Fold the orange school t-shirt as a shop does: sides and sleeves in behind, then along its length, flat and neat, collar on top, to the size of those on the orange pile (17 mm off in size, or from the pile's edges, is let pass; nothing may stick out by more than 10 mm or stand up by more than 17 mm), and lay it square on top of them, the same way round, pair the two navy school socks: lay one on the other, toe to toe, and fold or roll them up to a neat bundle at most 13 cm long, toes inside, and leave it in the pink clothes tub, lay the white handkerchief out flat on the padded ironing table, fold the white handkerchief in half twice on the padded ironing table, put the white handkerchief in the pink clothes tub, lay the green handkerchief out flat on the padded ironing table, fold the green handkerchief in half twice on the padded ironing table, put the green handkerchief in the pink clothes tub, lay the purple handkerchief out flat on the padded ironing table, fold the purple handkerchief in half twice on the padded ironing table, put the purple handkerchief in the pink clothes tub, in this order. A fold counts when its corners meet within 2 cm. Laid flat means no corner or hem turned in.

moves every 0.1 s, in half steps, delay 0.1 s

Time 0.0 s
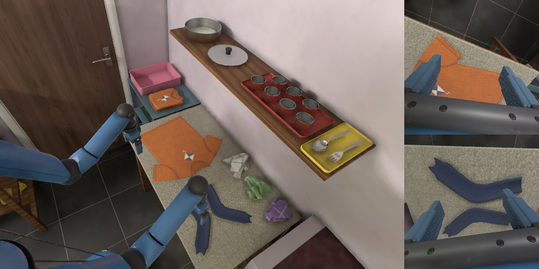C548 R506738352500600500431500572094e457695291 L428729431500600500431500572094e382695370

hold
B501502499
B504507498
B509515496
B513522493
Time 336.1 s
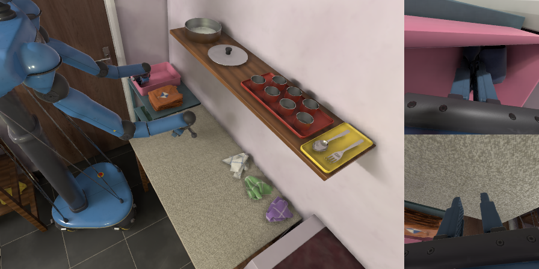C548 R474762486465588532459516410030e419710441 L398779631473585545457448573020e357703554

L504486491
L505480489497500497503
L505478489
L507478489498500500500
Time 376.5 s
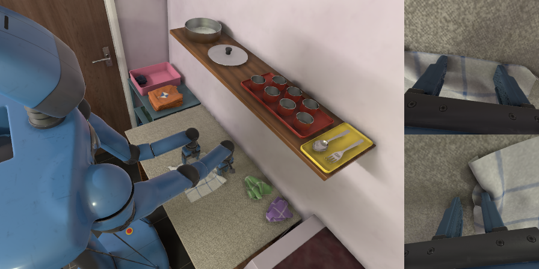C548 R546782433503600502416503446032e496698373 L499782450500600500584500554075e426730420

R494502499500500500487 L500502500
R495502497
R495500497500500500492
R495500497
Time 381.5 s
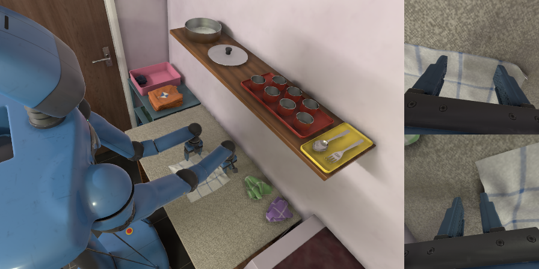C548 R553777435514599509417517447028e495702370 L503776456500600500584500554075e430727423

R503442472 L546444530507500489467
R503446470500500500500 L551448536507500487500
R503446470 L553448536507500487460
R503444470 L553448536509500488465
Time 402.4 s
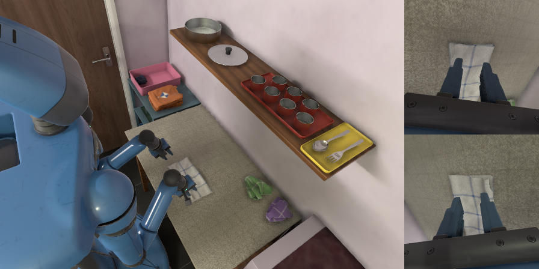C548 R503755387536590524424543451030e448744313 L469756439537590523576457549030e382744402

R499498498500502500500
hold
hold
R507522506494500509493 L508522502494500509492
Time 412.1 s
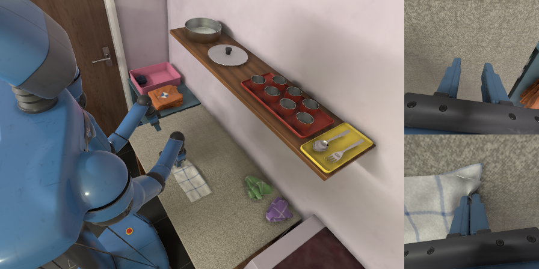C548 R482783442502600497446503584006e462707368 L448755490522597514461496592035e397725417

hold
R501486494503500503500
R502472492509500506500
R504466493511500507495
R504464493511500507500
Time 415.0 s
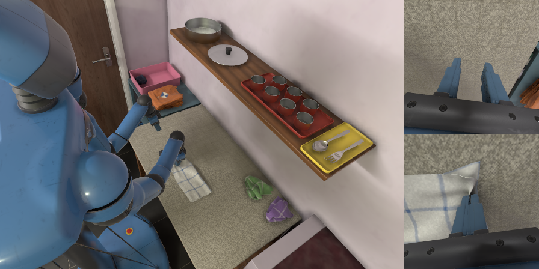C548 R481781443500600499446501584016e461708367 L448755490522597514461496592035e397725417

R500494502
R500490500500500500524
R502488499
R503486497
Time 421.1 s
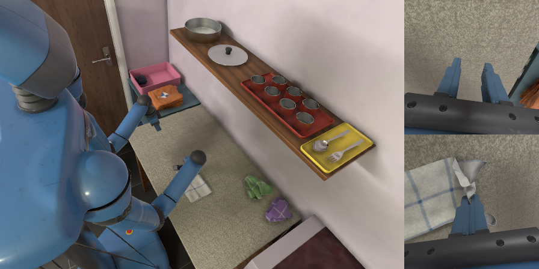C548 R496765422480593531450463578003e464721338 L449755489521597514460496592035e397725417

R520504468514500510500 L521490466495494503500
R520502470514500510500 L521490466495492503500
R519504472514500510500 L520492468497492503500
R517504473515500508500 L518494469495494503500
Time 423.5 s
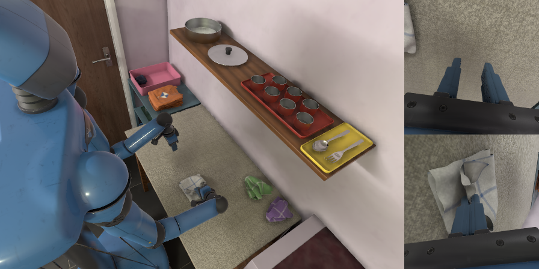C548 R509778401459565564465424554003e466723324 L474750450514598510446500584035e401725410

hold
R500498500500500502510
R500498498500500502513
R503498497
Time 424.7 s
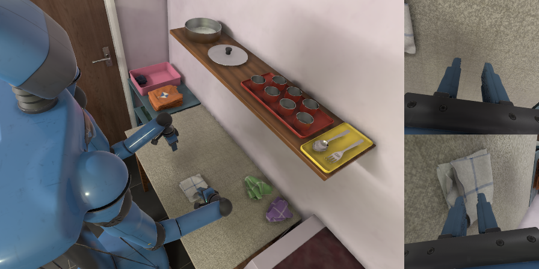C548 R513772395459565564465424555021e466723323 L474750450515598510446500584035e401725410

R511482482499500498500
R508476484491500494500
R506472485482500489500
R505470487477500486500
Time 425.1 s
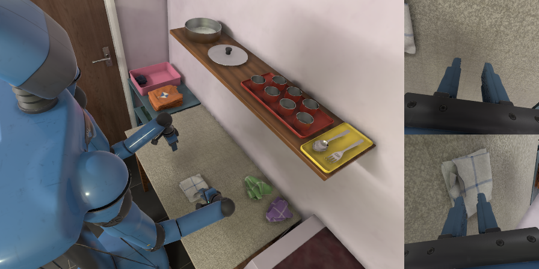C548 R515767391461569561463428558021e466724322 L474750450515598510446500584035e401725410

R505468487475500483500
R507468487475498483500
R507468487477498486500
R508468485477500486500
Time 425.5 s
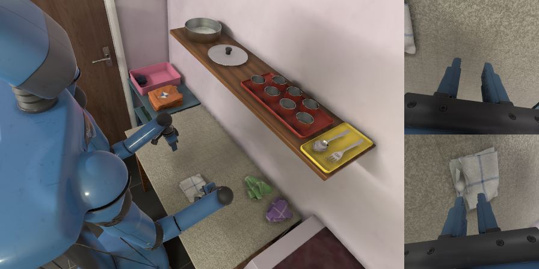C548 R517760389470584546454445570021e465724323 L474750450515598510446500584035e401725410

R506470485479500486500
R502482492487500493500
hold
R500500500
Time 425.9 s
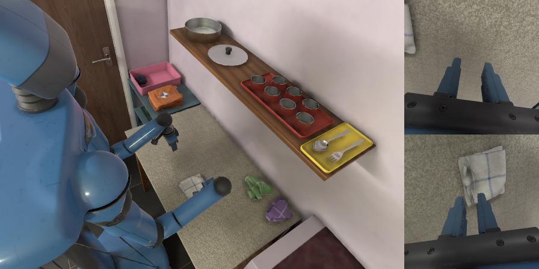C548 R518755386477591535451458576021e466723325 L474750450515598510446500584035e401725410

hold
R498500501499500498500
R481508510490500491500
R463518517484500483500
R455520522481502479500
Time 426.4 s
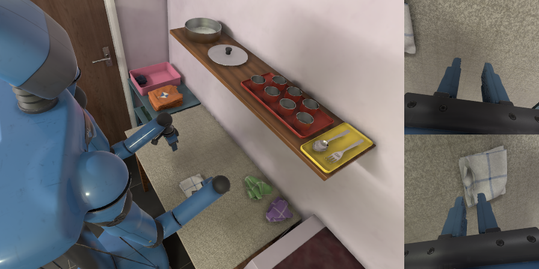C548 R516756387480592532450462578021e464724325 L474750450514598510446500584035e401725410

R455518522481502479500
R455518522480502481500
R456520520480502481500
R457518522481500479500
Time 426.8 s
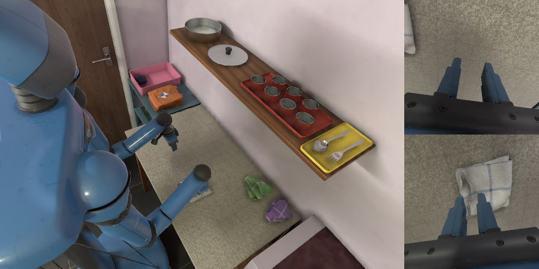C548 R506760392496598518446483583021e458725324 L474750450515598510446500584035e401725410

R460516521482500481500
R474510512488502489500
hold
hold
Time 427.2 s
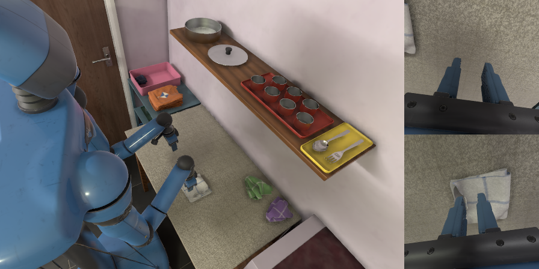C548 R498764396509599505446501584021e455725325 L474750450515598510446500584035e401725410

hold
hold
R519520513497500505489
R536540528493500511479
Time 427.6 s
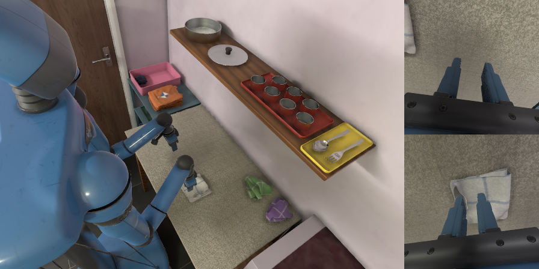C548 R498764396509599505446501584021e455725326 L474750450515598510446500584035e401725410

R544548532493500511500
R541548527493500511500
R532542506
R521536483
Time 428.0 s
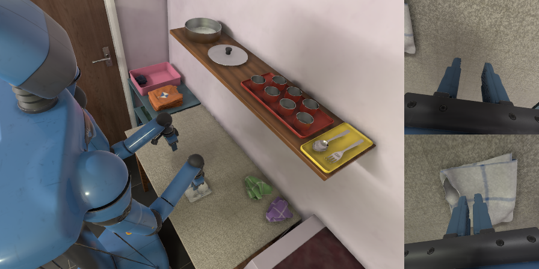C548 R507774402501600499446501584005e463722336 L474750450515598510446500584035e401725410

R512526476
R509516480
R510514484
R509514488
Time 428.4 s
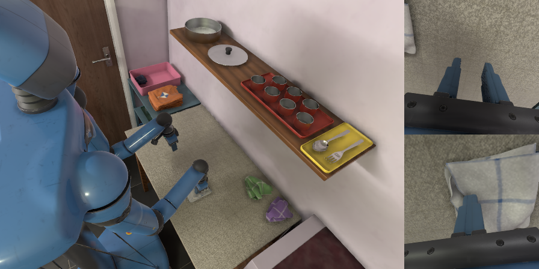C548 R511780398500600499446501584000e463722334 L474750449515598510446500584035e401725410

R506506493
R501498496
R494476499
R488458499
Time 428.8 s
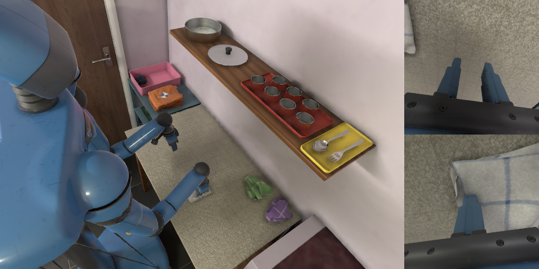C548 R512782396500600499446501584000e463722333 L474750450515598510446500584035e401725410

R476468498
R461486498
R455494499
R457498497
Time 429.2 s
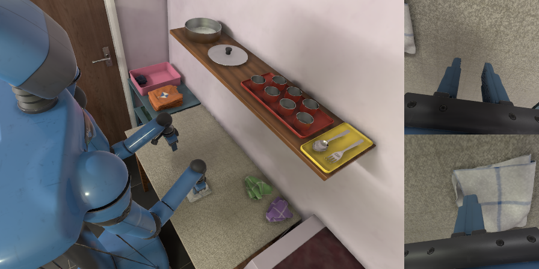C548 R507776396501600499446501584000e460723331 L474750450515598510446500584035e401725410

R476514488
R501526480
R509526480
R510518484
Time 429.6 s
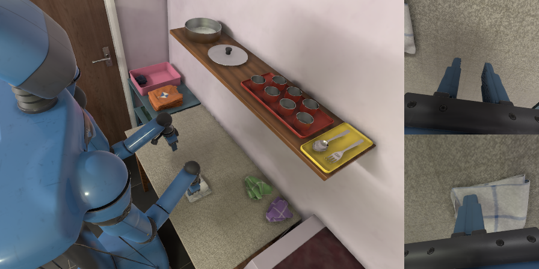C548 R502779393500600499446501584000e457724327 L474750450515598510446500584035e401725410

R508514485
R506512485
R504508491
hold
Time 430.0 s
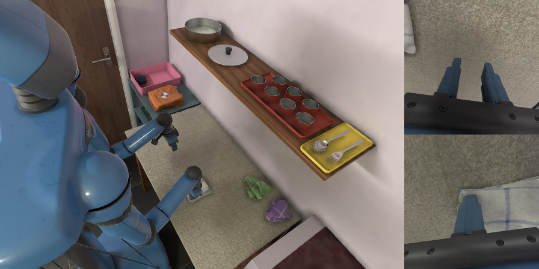C548 R504782390500600499446501584000e457725326 L474750450515598510446500584035e401725410

hold
R500496500
R500480500
R500460498500500500515
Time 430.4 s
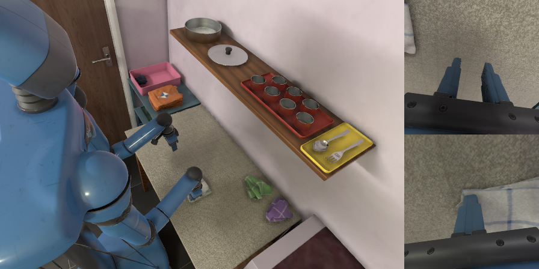C548 R504782390500600499446501584000e457725326 L474750450515598510446500584035e401725410

R509444488503500495500
R520434476509500488530
R524430471510500484500
R523436473508500485500
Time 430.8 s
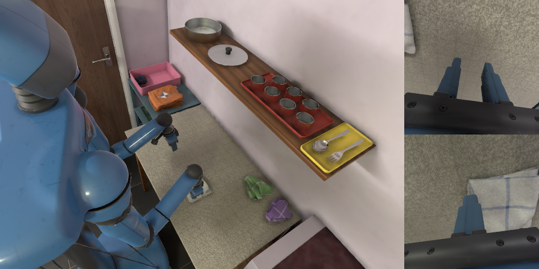C548 R506770387505600503446500584000e455725323 L474750450515598510446500584035e401725410

R515460483504500491500
hold
hold
hold
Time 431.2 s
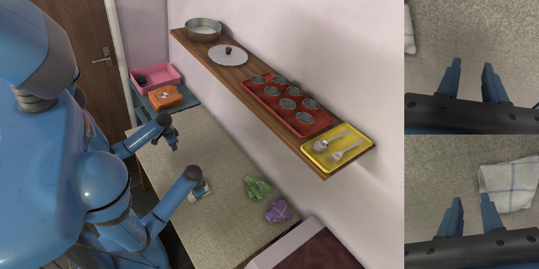C548 R509761383512599507446501584030e453725320 L474750450515598510446500584035e401725410

hold
hold
R499516512497500505490
R498534524496500509480
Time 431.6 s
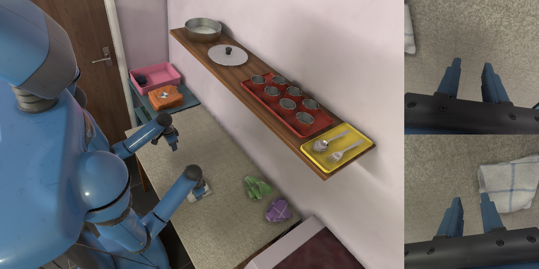C548 R509762384512599506446501584030e453725320 L474750450515598510446500584035e401725410

R497540528493500511500
R497538528493500511473
R497538528496498509500
R498538524496500509500
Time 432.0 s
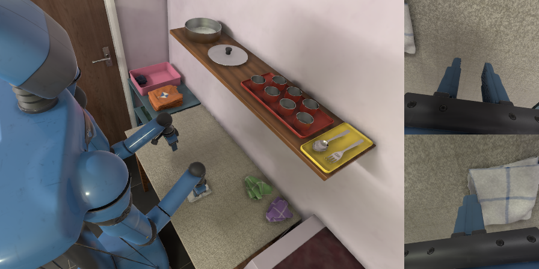C548 R509771390504600501446501584000e458724326 L474750450515598510446500584035e401725410

R499540510497500505500
R499540496
R498526485
R496510483
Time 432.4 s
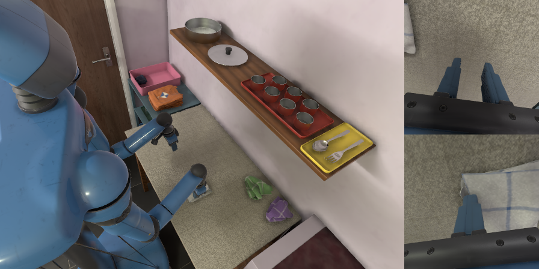C548 R508780392500600499446501584000e460724329 L474750450515598510446500584035e401725410

R496502483
R494502482
R494502482
R496502483
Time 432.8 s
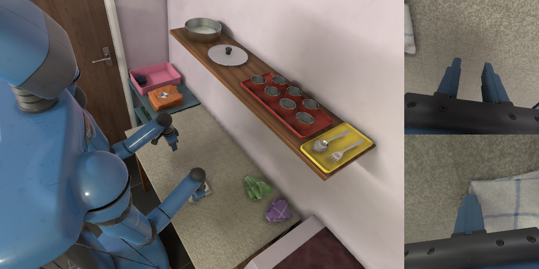C548 R507780388500600500446501584000e458724326 L474750450515598510446500584035e401725410

R495504486
R494506490
R494508492
R494508492
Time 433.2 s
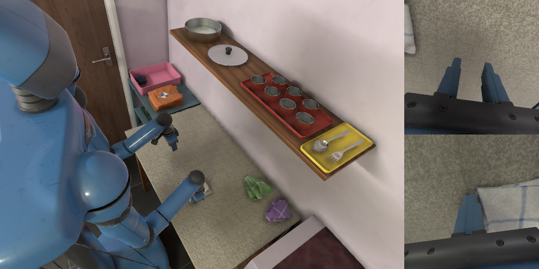C548 R506782385500600500446501584000e455725323 L474750450515598510446500584035e401725410

hold
hold
hold
R500496500
R500478500
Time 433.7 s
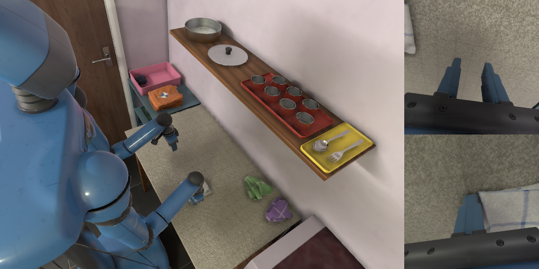C548 R506782384500600499446501584000e455725322 L474750450515598510446500584035e401725410

R502460499500500500520
R514448495504500493500
R523442489507500487540
R528442486510500486500
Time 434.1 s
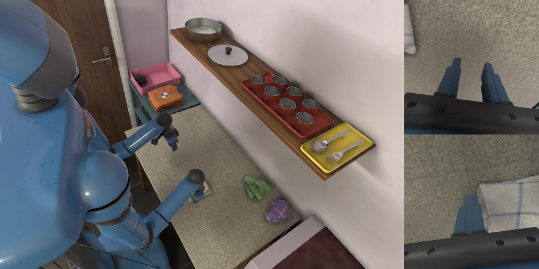C548 R508773383504600502446501584000e454725321 L474750450515598510446500584035e401725410

R528446486510500486500
R517468492
R504490499
hold
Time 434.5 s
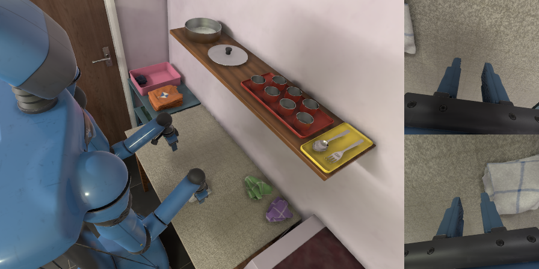C548 R512764381511599507446500584038e453725320 L474750450515598510446500584035e401725410

hold
hold
hold
R495514511497500503487
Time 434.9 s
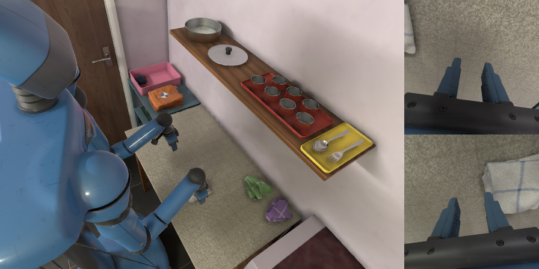C548 R512764381511599507446500584040e454725320 L474750450515598510446500584035e401725410

R490530522494500507473
R487536526494500509500
R489534526495500511460
R489534526495500511500
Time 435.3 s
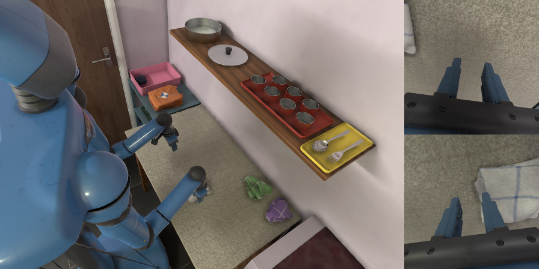C548 R510770386506600503446501584027e456725323 L474750450515598510446500584035e401725410

R488534524494500509500
R492534508497500505500
R497534495
R500524485
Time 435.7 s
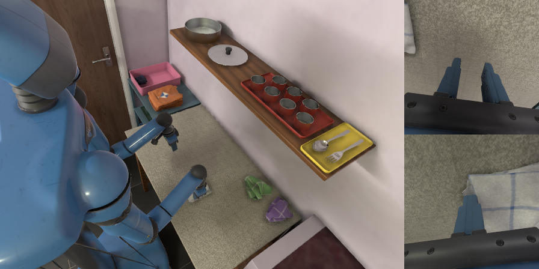C548 R509778389500600499446501584000e459724327 L474750450515598510446500584035e401725410

R502510482
R504506483
R502506482
R501508488
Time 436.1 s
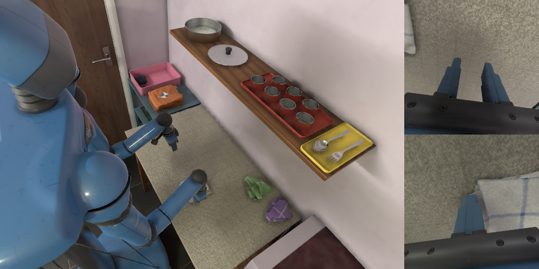C548 R509781386500600500446500584000e458725325 L474750450515598510446500584035e401725410

R498510493
R493508494
R491502496
R489500495
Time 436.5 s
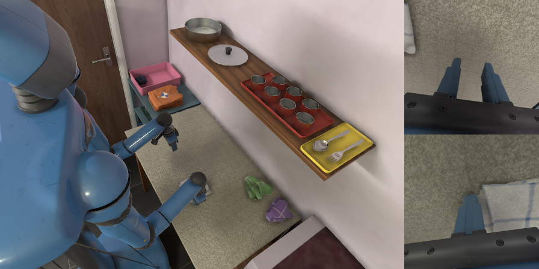C548 R508783384500600500446500584000e456725323 L474750450515598510446500584035e401725410

R487500495
R487500495
R489500495
R489500495
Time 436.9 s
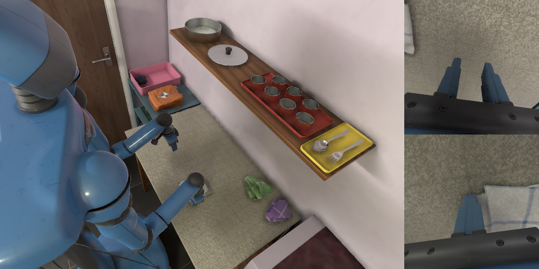C548 R506783383500600500446501584000e455725322 L474750450515598510446500584035e401725410

R489500495
R493500496
R499498498
R500480500
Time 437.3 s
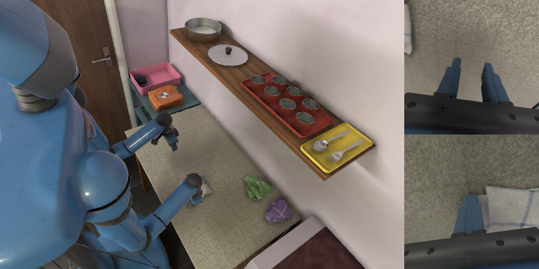C548 R504783382500600500446501584000e453725320 L474750450515598510446500584035e401725410

R501460502500500500517
R508450508503500495500
R515446514507500489535
R517444515507500487500
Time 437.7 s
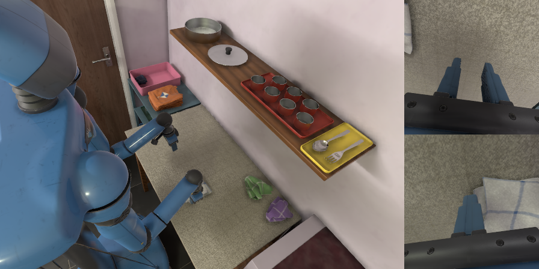C548 R505774383503600502446500584000e453725320 L474750450515598510446500584035e401725410

R517448515507500487500
R512468511
R503490503500500498500
hold
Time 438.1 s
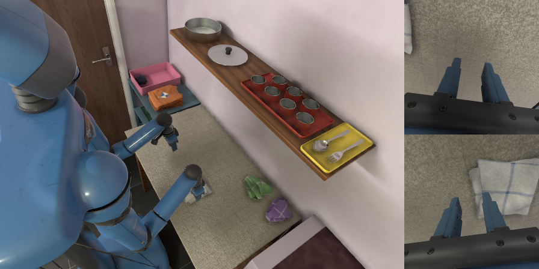C548 R508765386510599506446501584035e454725321 L474750450515598510446500584035e401725410

hold
R484516506499500504488
R468532513496500507477
R463536515494500509500
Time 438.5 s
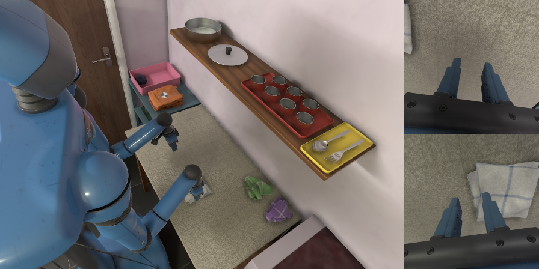C548 R506768387508600505446500584035e454725321 L474750450515598510446500584035e401725410

R465534516494500509465
R465534516496500509500
R467534514496500509500
R482528508
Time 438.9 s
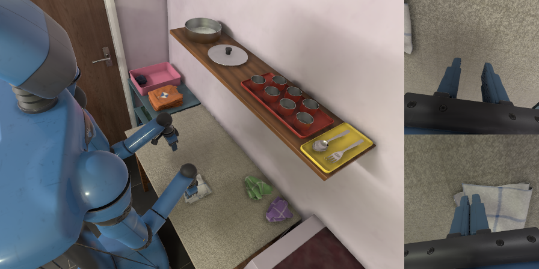C548 R497777390501600500446501584000e454725323 L474750450515598510446500584035e401725410

R493522502
R498520500
R500518500
R506512500
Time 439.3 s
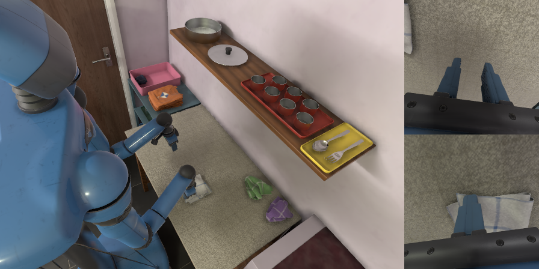C548 R496781391500600499446501584000e454725323 L474750450515598510446500584035e401725410

R512502501
R514498501
R512500501
R510500501
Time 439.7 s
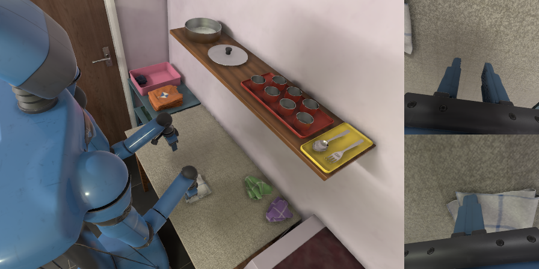C548 R499782391500600499446501584000e455725324 L474750450515598510446500584035e401725410

R512500501
R515498500
R512496501
R506484501
